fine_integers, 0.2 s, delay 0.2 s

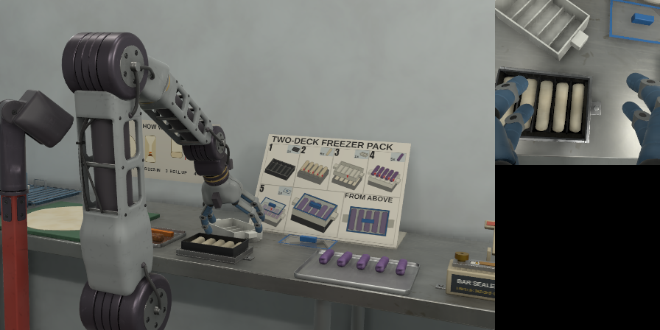R 750 -18 82, 57 -6 -82, 10 -99 14, 109, tips 18 -62 146, 18 63 147, -18 63 147, -18 -63 147. Base. Camera -554 -595 432, 91 38 -14, 39 -92 3
74984,-1775,8212,28976,2121,8962,10887,1842,-6229,14640,1842,6258,14677,-1842,6261,14667,-1842,-6271,14656,0,0,0

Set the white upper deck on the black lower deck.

74867,-1147,8532,28979,5224,7939,10959,1842,-6199,14660,1842,6239,14664,-1842,6304,14705,-1842,-6255,14699,1,24,0
